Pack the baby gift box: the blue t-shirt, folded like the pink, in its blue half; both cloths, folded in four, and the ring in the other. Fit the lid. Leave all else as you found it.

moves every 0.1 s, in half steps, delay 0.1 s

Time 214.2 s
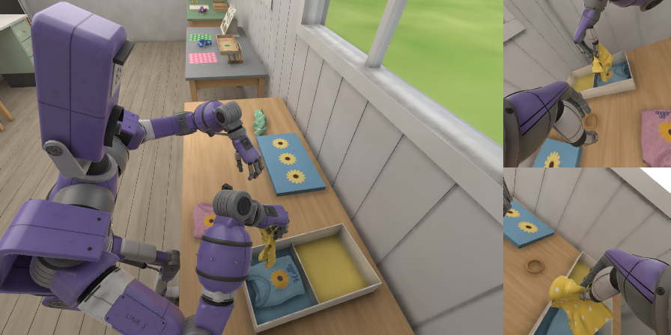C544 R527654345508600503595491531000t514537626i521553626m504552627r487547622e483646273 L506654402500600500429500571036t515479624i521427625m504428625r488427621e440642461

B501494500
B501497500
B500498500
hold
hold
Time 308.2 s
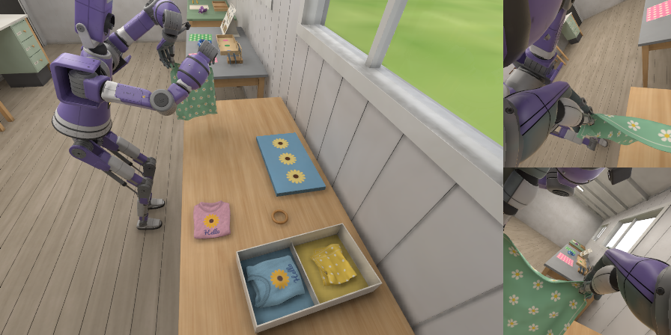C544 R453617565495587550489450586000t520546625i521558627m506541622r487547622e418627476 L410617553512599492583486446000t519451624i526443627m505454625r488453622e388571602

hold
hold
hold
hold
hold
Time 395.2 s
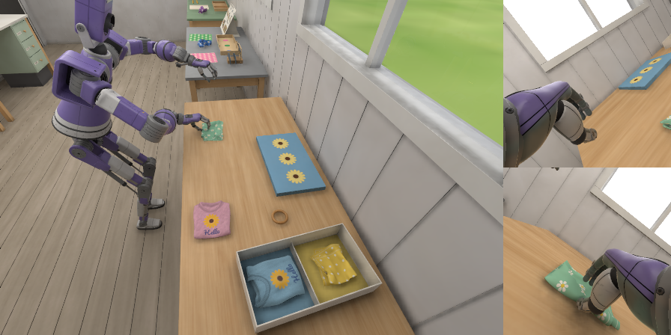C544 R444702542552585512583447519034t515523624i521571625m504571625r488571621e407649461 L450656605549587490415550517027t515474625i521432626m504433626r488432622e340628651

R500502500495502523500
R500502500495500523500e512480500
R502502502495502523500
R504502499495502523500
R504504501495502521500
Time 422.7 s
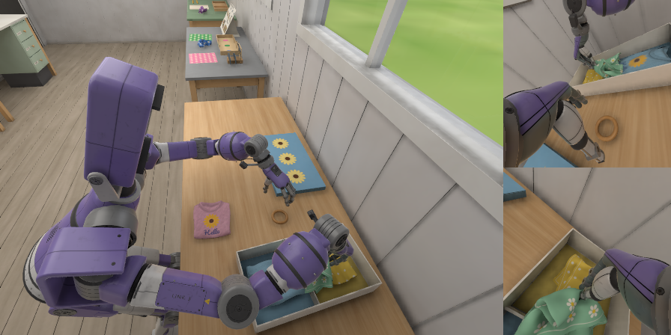C544 R576688342480598494594521529000t513539626i522550625m505552626r488547621e502654297 L537681398508599493421511561089t515505624i521401625m504401625r488399622e457667451

R492486497499500496500 L486492516t500487500i500512500m500513500r500511500
R490482497501500496500e499496480 L483490520496498501500t500487500i500512500m500512500r500511500
R487478496501502496500 L479486523494498501500t500488500i500512500m500512500r500511500
R485472496501500496500 L475482527494496499500t500495500i500505500m500505500r500511500
R483470494501500496500 L472480530494496499500t500497500i500505500m500505500r500505500
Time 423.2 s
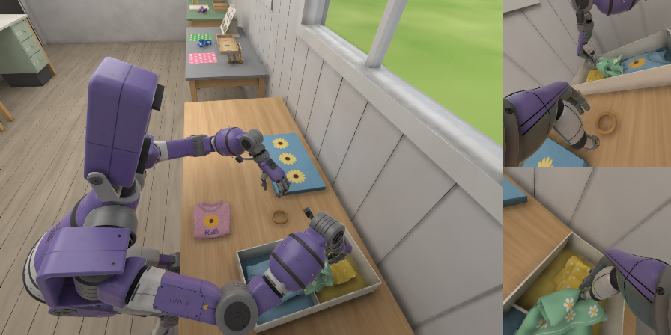C544 R573683341484599494594517528000t513539626i522550625m505552626r488547621e502654293 L532678403508599490420513559050t515485624i521421625m504421625r488418622e453666455

R483466494503500496500 L472478530494496501500i500502500m500501500r500504500
R483466492503500494500 L472478530494496501500t501489499i499507499m500503500
R481466492501500494500 L470478532494496499500t501500500i500501500m500500501
R479466495501500496500 L470478530492496499500t501491499i500505500m500504500
R477460495501500494500 L468476530492494499500t500504500i500498500m501500500
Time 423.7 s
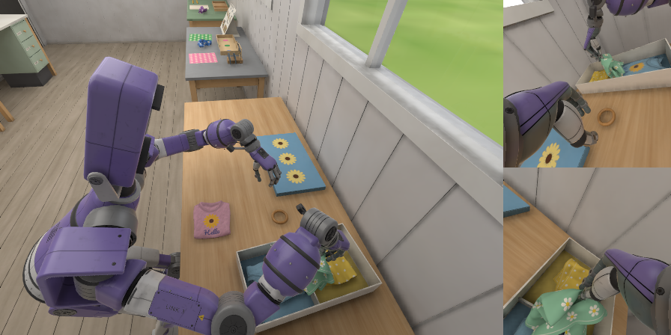C544 R569674339489599496595511529000t513539626i522550625m505552627r488547621e501653287 L524672412510598485418517555041t516480624i521426625m504423626r488423622e444665462

R477458495503502494500 L468474530494494499500i500498500m500499500
R475458495503504494500 L467472528494494499500t499505501m500498500
R473456497503506494500 L467472528492496499500
R474454499501506492500 L467470528492496499500
R474456499501506494500 L467472526492496499500
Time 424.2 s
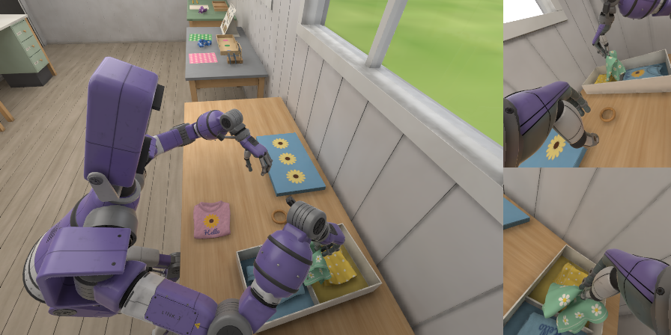C544 R562663338496600499597504526000t513539626i522550625m505552627r488547621e500652283 L516665419512597478416522549044t515483625i521424625m504423625r488423622e434662468

R472460502501506496500 L471474522492496499500
R472462504502508498500 L472476520494498499500
R473468508500510498500 L474476516494500497500
R472472516500510500500e507480509 L477480513492500497500
R466472531500510500500e509466511 L479482511492502499500
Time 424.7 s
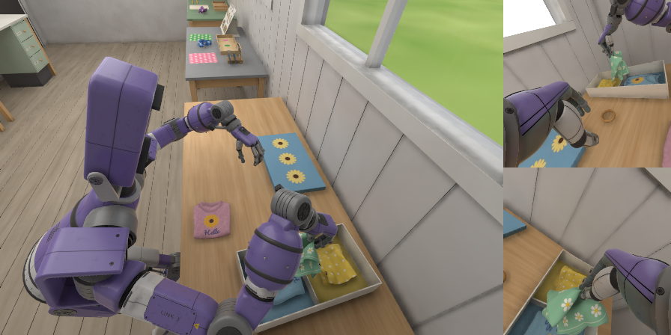C544 R555653340500600500598500519000t513539626i522550625m505552627r488547621e500649282 L508658424515595472415527546044t515483625i521424625m504423625r488423622e424658473

R464474545500512500500e513452519 L479482511494502499500
R459476558500516500500e514446530 L479484511494502499500
R458478564500516502500e513446535 L481486509494502497500
R460482564500516502500e512446543 L485488506494502497500
R464486561500516500500e507444541 L486488502494500499500
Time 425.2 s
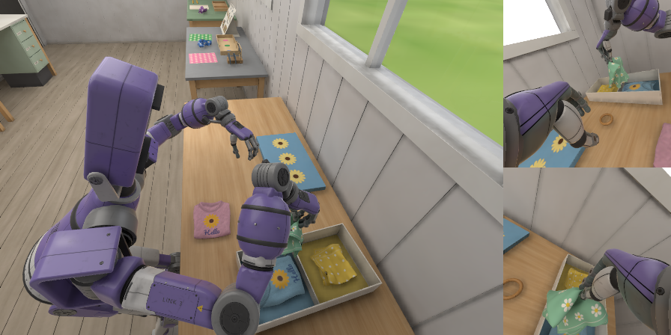C544 R545647353500600500600500506000t513539626i522550625m505552627r488547621e503638288 L503654427516593466417531545044t515483625i521424625m504423625r488423622e417656474

R469488555500512500500e505454540 L490492501494500501500
R474490548500510500500e503460538 L492494501496502499500
R481496537500508502500e502472530 L494498499
R487494524500506500500e499476520 L496496499e496496501
R492498513e499488510 L498498498498500500500e494492501
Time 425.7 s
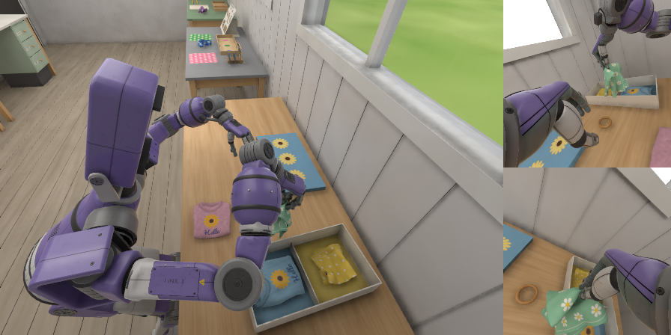C544 R538645366500600499600500495000t512539626i522550625m505552627r488547621e505626297 L501652427517591462417534545044t515483625i521424625m504423625r488423622e414656475

hold
hold
hold
hold
hold
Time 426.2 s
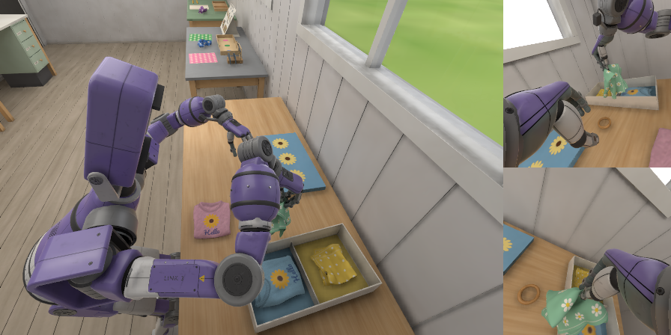C544 R537644367500600499600500495000t512539626i522550625m505552627r488547621e504625299 L501652427517591462417534545044t515483625i521424625m504423625r488423622e413655475

hold
hold
hold
hold
hold
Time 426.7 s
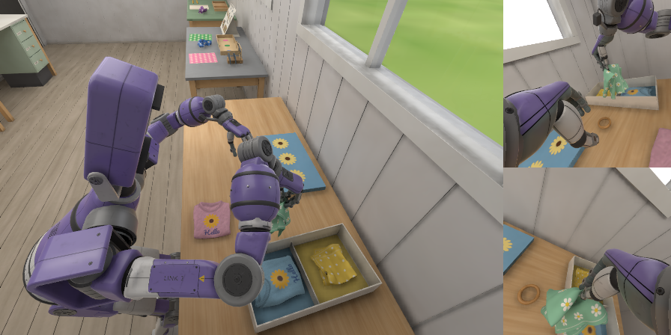C544 R537644367500600499600500495000t512539626i522550625m505552627r488547621e505625299 L501652427517591462417534545044t515483625i521424625m504423625r488423622e413655475

hold
hold
hold
hold
hold
